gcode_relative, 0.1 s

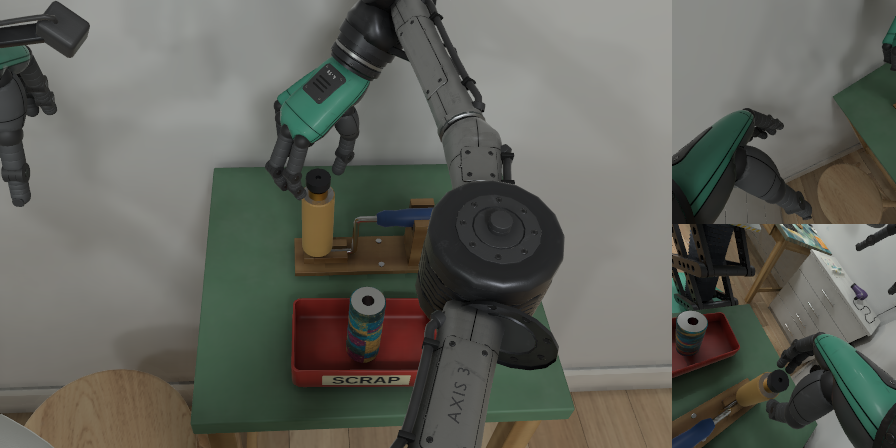R 596 -261 157, 1 1 -100, -46 89 0, 44, tips 15 17 124, 24 76 125, 6 76 125, -10 40 66, -22 39 59. L 523 8 294, 0 0 -100, -100 0 0, 96, tips 15 12 123, 21 -106 124, 4 -106 125, -13 -107 122, -28 -104 102. Base. Camera 47 -195 708, 65 -11 -75, -13 -99 3

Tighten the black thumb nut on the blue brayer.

T1 G91 G1 X0.0 Y0.0 Z0.0 A0.0 B0.0 C0.0 S44.4
